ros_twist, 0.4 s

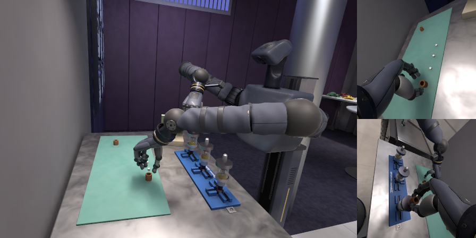R 404 -28 1023, 0 0 -100, 61 79 0, 14, tips 15 32 124, 24 62 125, 6 60 125, -10 42 56, -22 41 51. L 626 109 916, 0 -1 -100, -61 79 -1, 31, tips 15 -24 124, 24 -70 125, 6 -70 125, -10 -40 66, -22 -39 60. Base. Camera 777 749 1281, -35 -90 -27, -94 34 8

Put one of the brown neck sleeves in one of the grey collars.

right_twist: {linear: {x: -0.001, y: 0.000, z: -0.017}, angular: {x: 0.00, y: 0.00, z: 0.00}}
right_gripper: {position: 0.000}
right_thumb: {thumb_x: 0.000, thumb_y: 0.000, thumb_z: 0.000}
right_index: {index_x: 0.000, index_y: 0.000, index_z: 0.000}
right_middle: {middle_x: 0.000, middle_y: 0.000, middle_z: 0.000}
right_ring: {ring_x: 0.000, ring_y: 0.000, ring_z: 0.000}
right_little: {little_x: 0.000, little_y: 0.000, little_z: 0.000}
left_twist: {linear: {x: 0.000, y: 0.000, z: -0.023}, angular: {x: 0.00, y: 0.00, z: 0.00}}
left_gripper: {position: 0.031}
left_thumb: {thumb_x: 0.000, thumb_y: 0.000, thumb_z: 0.000}
left_index: {index_x: 0.000, index_y: 0.000, index_z: 0.000}
left_middle: {middle_x: 0.000, middle_y: 0.000, middle_z: 0.000}
left_ring: {ring_x: 0.000, ring_y: 0.000, ring_z: 0.000}
left_little: {little_x: 0.000, little_y: 0.000, little_z: 0.000}
cmd_vel: {linear: {x: 0.000, y: 0.000}, angular: {z: 0.000}}
